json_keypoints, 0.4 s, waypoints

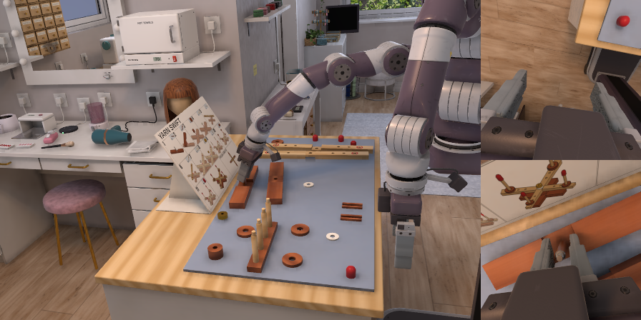R 672 -25 57, 37 -7 -93, -18 -98 0, 26. L 204 518 194, 0 0 -100, 0 -100 0, 94. Base. Camera 269 1273 703, 28 -88 -40, -96 -27 -8
{"right": {"points": [627.7, -16.9, 168.3, 676.5, -2.4, 57.2, 668.1, -47.7, 57.2]}, "left": {"points": [203.8, 517.9, 314.2, 203.6, 460.7, 194.3, 203.6, 574.7, 194.1]}, "base": [0.0, 0.0, 0.000]}

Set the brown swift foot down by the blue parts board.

{"right": {"points": [627.8, -16.7, 169.0, 674.3, -15.0, 57.9, 670.6, -34.7, 57.9]}, "left": {"points": [203.7, 517.8, 314.2, 203.6, 460.6, 194.2, 203.6, 574.6, 194.1]}, "base": [0.0, 0.1, 0.001]}
